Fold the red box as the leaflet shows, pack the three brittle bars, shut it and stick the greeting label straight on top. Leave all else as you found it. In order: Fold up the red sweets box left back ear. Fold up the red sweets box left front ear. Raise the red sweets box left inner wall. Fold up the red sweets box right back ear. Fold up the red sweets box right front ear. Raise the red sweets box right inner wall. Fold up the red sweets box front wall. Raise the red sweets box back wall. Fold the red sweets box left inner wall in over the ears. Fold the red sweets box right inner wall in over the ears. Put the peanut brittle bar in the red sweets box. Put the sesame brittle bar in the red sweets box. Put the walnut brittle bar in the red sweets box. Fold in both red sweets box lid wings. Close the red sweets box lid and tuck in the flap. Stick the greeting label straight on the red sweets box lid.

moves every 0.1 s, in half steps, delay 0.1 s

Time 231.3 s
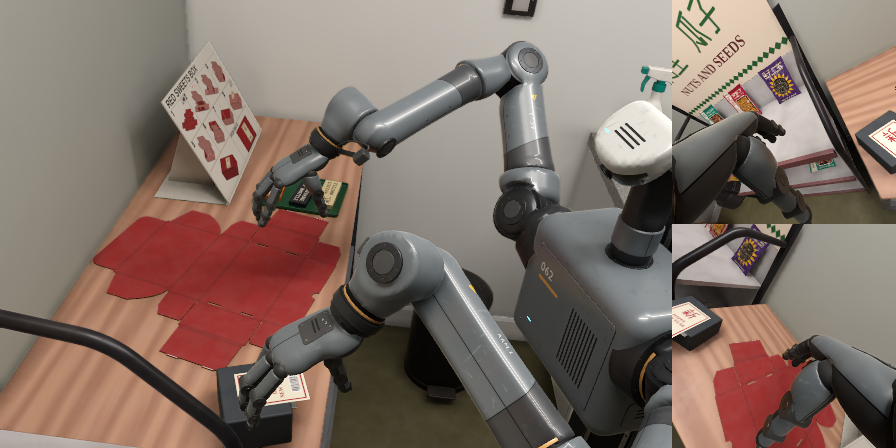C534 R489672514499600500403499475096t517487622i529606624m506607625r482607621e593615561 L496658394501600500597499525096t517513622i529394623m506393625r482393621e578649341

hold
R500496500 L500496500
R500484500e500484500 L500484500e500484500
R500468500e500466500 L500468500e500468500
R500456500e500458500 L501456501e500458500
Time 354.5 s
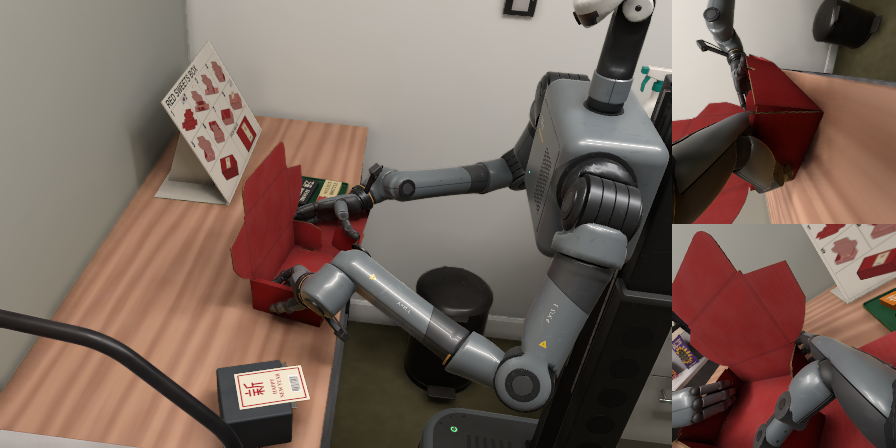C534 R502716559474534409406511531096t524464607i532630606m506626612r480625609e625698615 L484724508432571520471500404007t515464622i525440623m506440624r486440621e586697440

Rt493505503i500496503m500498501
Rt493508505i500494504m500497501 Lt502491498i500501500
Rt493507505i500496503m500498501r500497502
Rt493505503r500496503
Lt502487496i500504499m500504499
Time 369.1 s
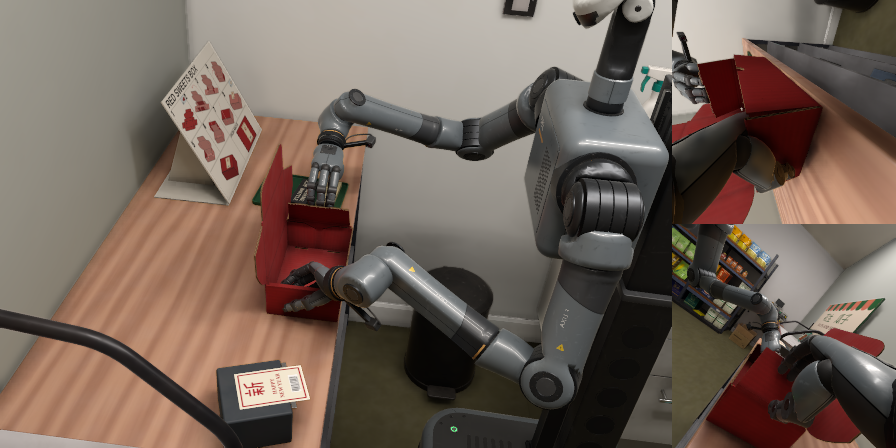C534 R506699568492587451486450414040t516519623i526575624m506575625r485575621e595684624 L490723509423564500493492401003t516465623i524445624m506445624r487445620e601704449

R490544490537500497500
R491546497535500495500i500499501
R490548499534500494500i500499500
R489546500531500497500
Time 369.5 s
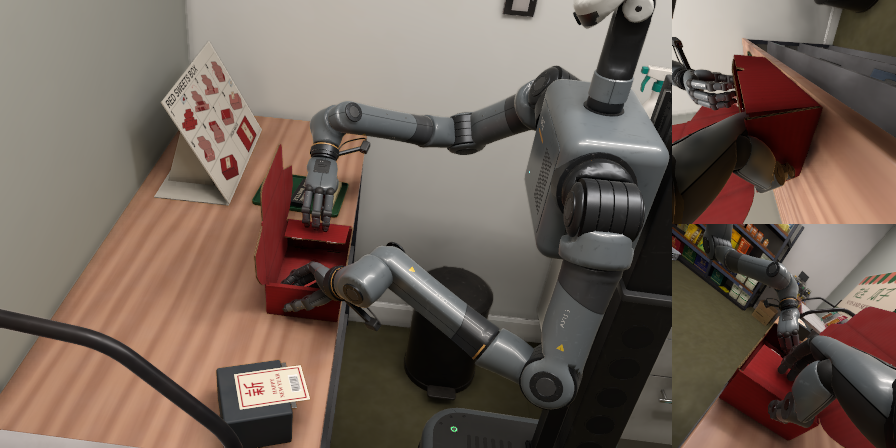C534 R504708564496597476487476404040t516519623i526576625m506576625r485575621e589680624 L490723509423564500493492401003t516465623i524445624m506445624r487445620e601704449

R490546499527500498500t501502501i500496500r500497500
R494546497523502497500t501504500i500499500r500495500
R496540496518500495500t500505500i500499500r500495500
R497526497510500498500t500503499i500497499m500499499r500499500
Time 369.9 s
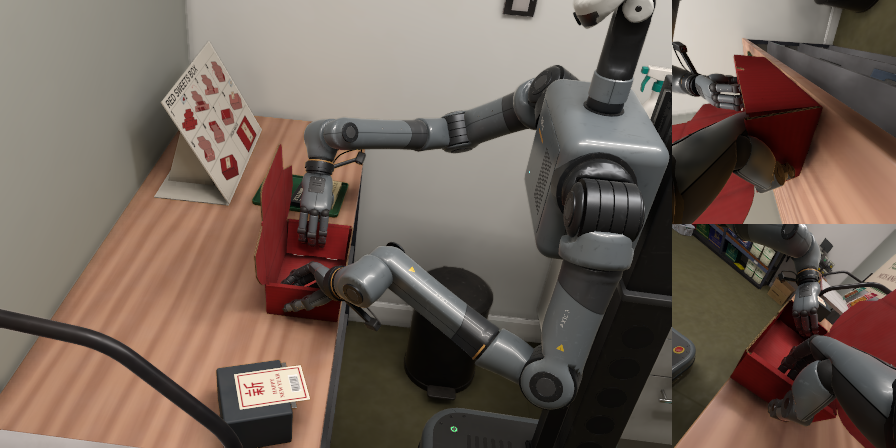C534 R503719564500600500486500401038t517521624i526574625m506575625r485573621e584679622 L490723509423564500493492401003t516465623i524445624m506445624r487445620e601704449

R499510501t500505499i500495499m500498499r500499500
Rm500497499
Ri500496500m500498500
Rt500502500i500496500m500498500
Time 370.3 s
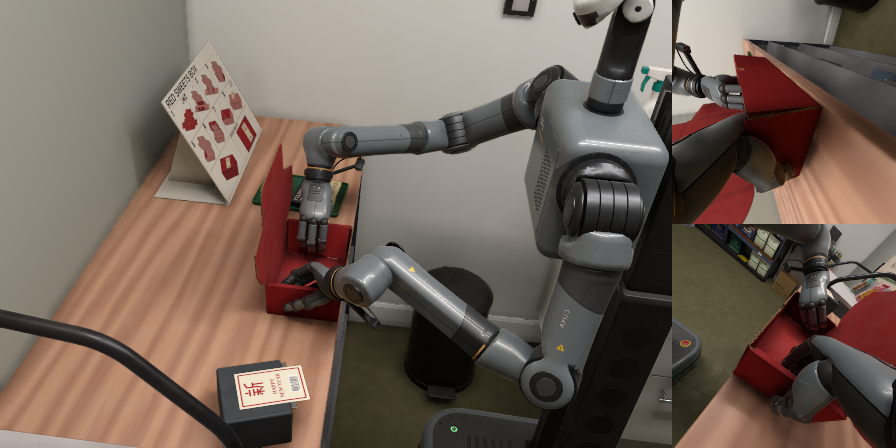C534 R503722564500600504486504401032t517525623i526573624m506574624r485572621e583679621 L490723510423564500493492401003t516465623i524445624m506445624r487445620e601704449

Rt500502500r500499500
Rt500503500i500496499m500498500
Rt500504499i500495499m500498500r500499500
Rt501505499i500494499m500497500r500498500
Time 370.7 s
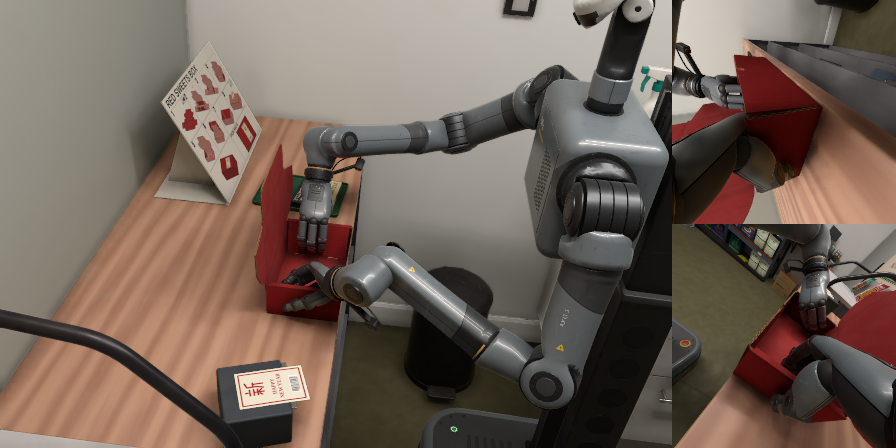C534 R503722564500600504486504401028t517527623i526571625m506572624r485571621e583679621 L490723510423564500493492401003t516465623i524445624m506445624r487445620e601704449

R494502503497498500500t501506499i500494499
R489504503492496500500t501507498i500494499m500497499r500498500
R489504503487496502500t500508498i500494499m500497499r500498499
R494502503486498503500t500509498i500494499
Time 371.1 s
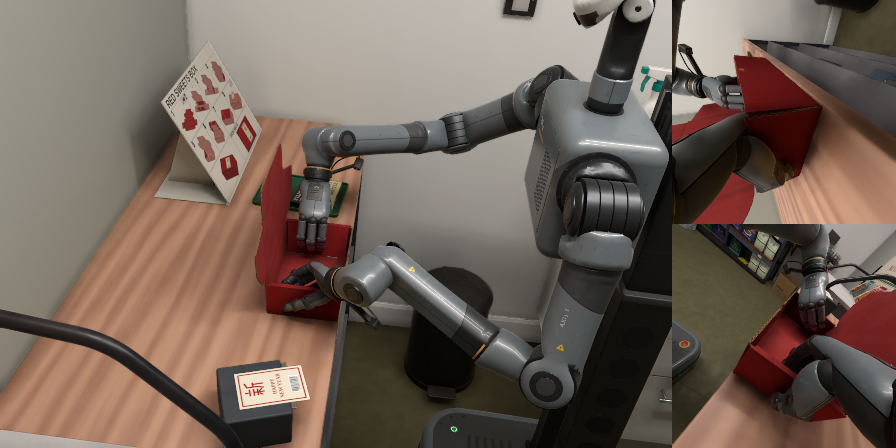C534 R502722564500600502487502401023t518530623i525568624m506570624r485569621e583679621 L490723510423564500493492401003t516465623i524445624m506445624r487445620e601704449

R497502503484498502500i499493499r500498500
R499504504486500500500t500511497i499492498m500497499r500499500
R497504503487500502500t500511497i499491498m500496500
R497504503487500502500t500512497i499490498r500498500
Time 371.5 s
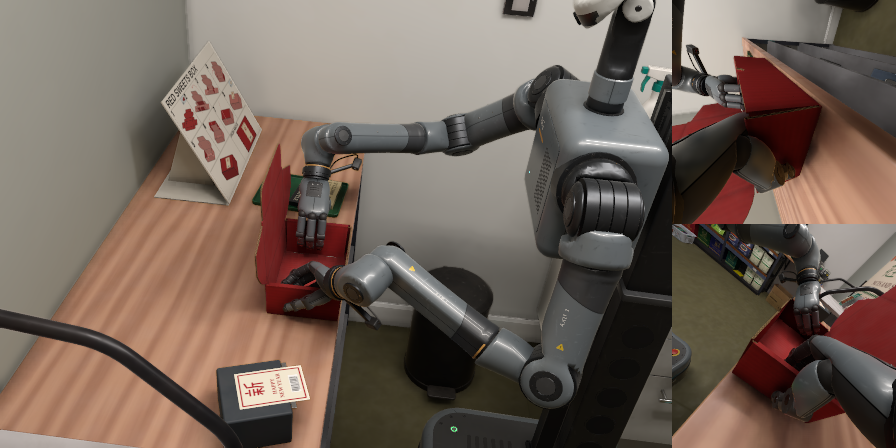C534 R501722565499600491488490401021t518531622i525568625m506569624r486568621e585680621 L490723510423564500494492401003t516465623i524445624m506445624r487445620e601704450

R499504504486500500500t500513496i499489497m500495499 Lt509462480i499516492m500513493r500501500
R499504504484500502500t500514496i499488497r500497499
R499504504484500502500t500515496i499487496m500494498r500496499
R499504504486500500500t500515495m500493498
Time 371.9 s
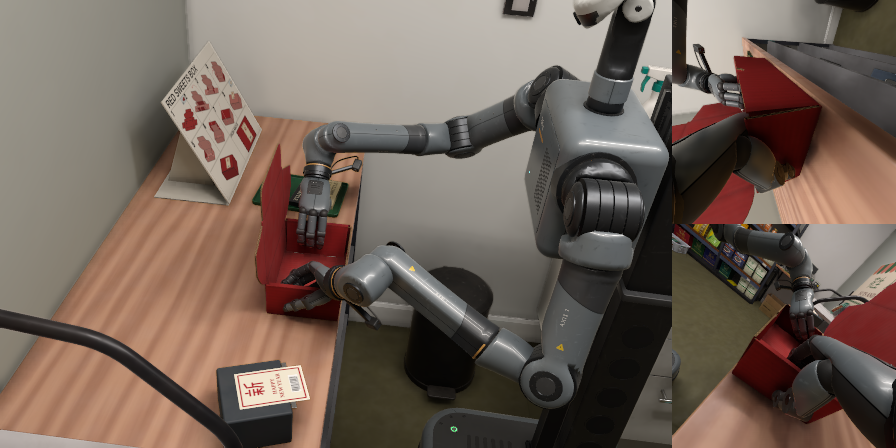C534 R501722565497598480489480403019t518532622i525567625m506568624r486568621e587682621 L490723510423564500494492401003t517465623i524445624m506445624r487445620e601704450

R497504503492500500500
Rt501516495i499487496r500496499
Rt501516495i499487496m500494498r500496499
Rt501517494i499486496m500494498
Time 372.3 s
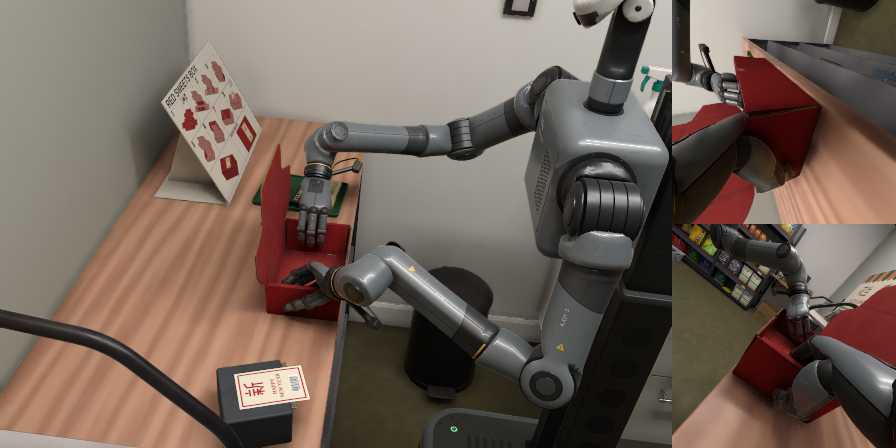C534 R501722566497597474489474404014t517535621i525565624m506566624r486566621e588683621 L490723510423564499494492401003t517465623i524445624m506445624r487445620e601704450

R497502497t501519494i499486496m500494498
Rt501519493m500494498r500497499
Rt501521492i499487495m500494498r500497499
Rt502522491i499486495m500494498
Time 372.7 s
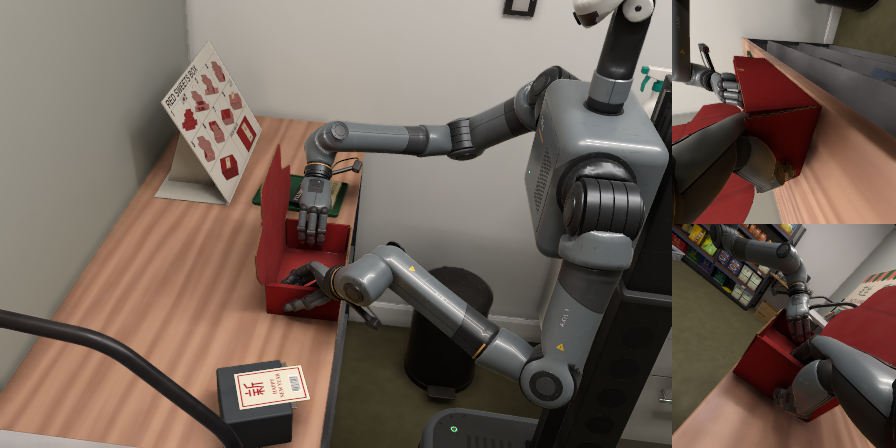C534 R502722566497597474489474404010t517536622i525562624m506563623r486564620e588683621 L490723510423564499494492401003t517465623i524445624m506445624r487445620e601704449

hold
Rt502522490i499487495m500495498r500499500
Rt503523489i499486495m500494498
Rt503524489r500498500
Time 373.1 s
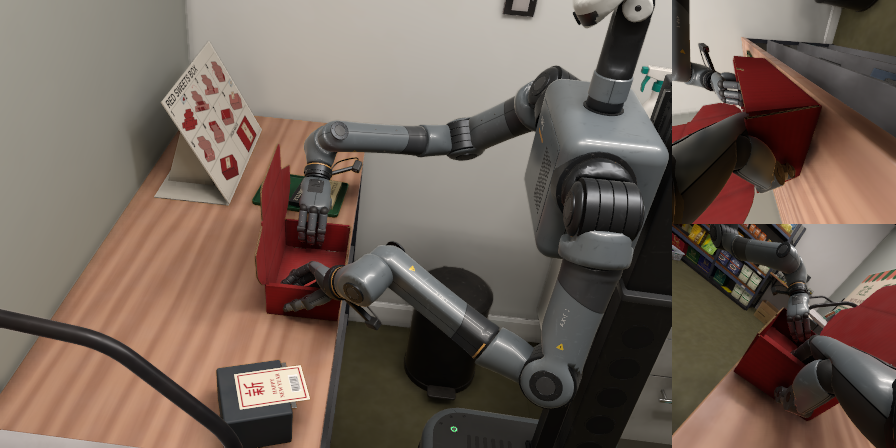C534 R502722567497597474489474404004t517539621i525559623m506560623r486562620e588683621 L490723510423564499494492401003t517465623i524445624m506445624r487445620e601704449

Rt503525488i499485494
Rt503526488i499484494m500493498r500497500
Rt504527487m500493497r500497499
hold
Rt504529486i499483493r500496499
hold
R496500493500500506500t503525489i499486494m500494498r500497499
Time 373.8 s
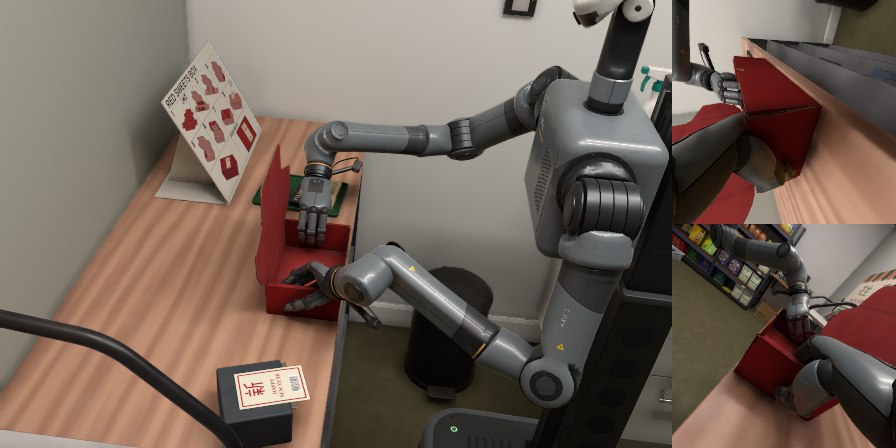C534 R502722567497597474489474404004t516539621i525558624m506560623r486561620e588683621 L490723510423564499494492401003t517465623i524445624m506445624r487445620e601704450

R493500493506502517500t502518493i499490496m500497499r500498499
R491498492512502528500t501511496i500494497m500499499r500499500
R491498492513502532500t501506498i500497499m500500499
R490498493512504534500t500504499i500499500m500501500r500499500e530504515
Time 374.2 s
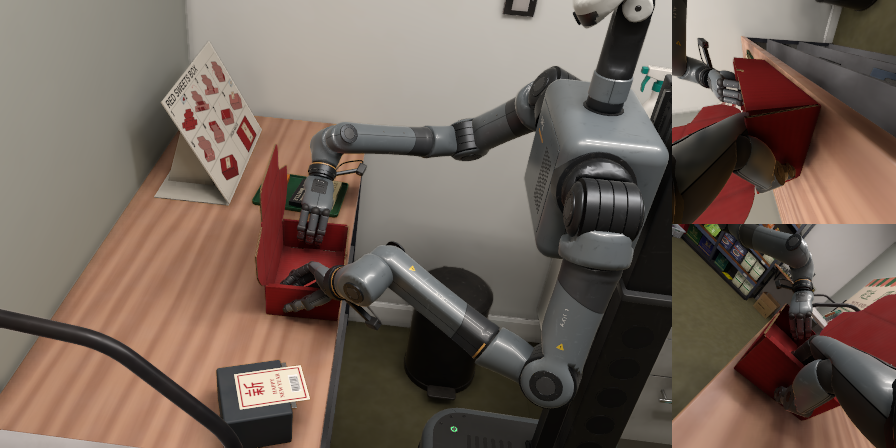C534 R500722566483597480491479403005t517538622i525558623m506560623r486561621e591684622 L490723509423564498495491401003t517465623i524445624m506446623r487446620e601704450

R489498495512504534500t500502499i500500501e530504512
R489498495513504532500t499502500i500501501m500501501e530510507 Lt507462480i499515493r500503499
R490498496515504534500t499501500i500501500
R490498496515504534500t501503499i500498499m500499500
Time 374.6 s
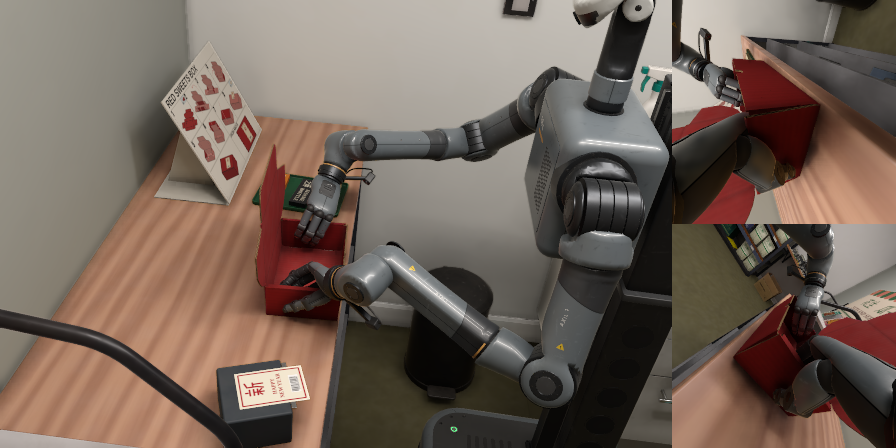C534 R498721566462592489492485401008t517536622i525559625m506561624r486562621e598685625 L490723509423564498495491400003t517465623i524445624m506446623r487446620e601704450

R490500496513502532500t501503499
R491500497513502532500 L503514506500504500500
R491500497513504532500i500499500
R491504497512504531500 L503512503
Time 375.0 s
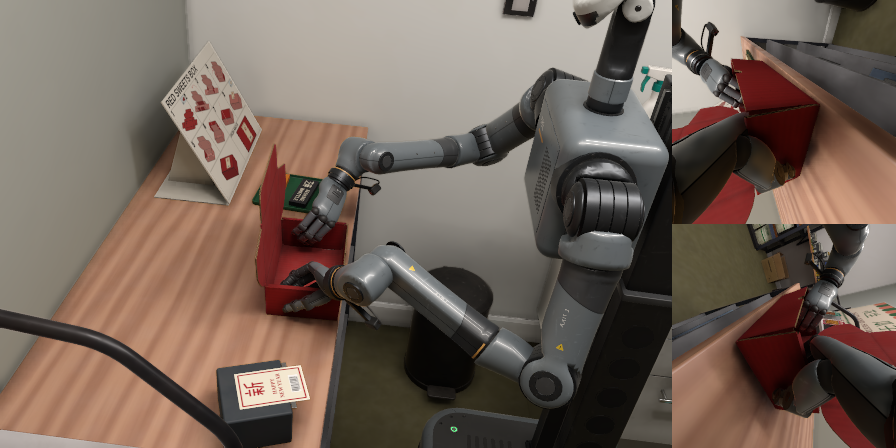C534 R495721566440580500493495400008t517535623i525559624m506560624r486561621e604688625 L490723509423564499495491401003t517465623i524445624m506446623r487447620e601704450

R493508496509504528500
R494512497505502521500t499502500r500501500
hold
R499504499500500503500
